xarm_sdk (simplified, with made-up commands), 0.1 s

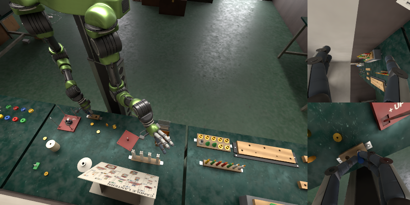R 194 -29 64, 0 0 -100, -17 -98 0, 3, tips 0 -10 145, 12 10 146, -12 11 146. L 339 664 411, 49 86 -14, -7 -12 -99, 126, tips 0 75 145, 12 -74 147, -12 -74 147. Base. Camera 618 694 1176, -54 -21 -81, -40 92 3
right.set_servo_cartesian([193.5, -29.0, 63.8, 180.0, -0.1, -10.0])
right.set_gripper_position(20)
right.move_thumb(0.0, -9.5, 145.1)
right.move_index(11.5, 10.1, 146.1)
right.move_middle(-11.5, 11.0, 146.5)
left.set_servo_cartesian([338.7, 664.0, 410.9, -98.2, 0.2, -29.9])
left.set_gripper_position(850)
left.move_thumb(0.0, 75.2, 145.4)
left.move_index(11.5, -74.1, 146.5)
left.move_middle(-11.5, -74.1, 146.5)
base.move(0.0, 0.0, 0.0)

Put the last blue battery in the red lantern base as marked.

right.set_servo_cartesian([194.0, -28.6, 89.5, 179.9, -0.1, -10.5])
right.set_gripper_position(0)
right.move_thumb(0.0, -4.9, 143.1)
right.move_index(11.5, 6.8, 144.8)
right.move_middle(-11.5, 6.3, 144.9)
left.set_servo_cartesian([338.9, 664.0, 410.8, -98.2, 0.2, -29.9])
base.move(0.1, -0.1, 0.0)
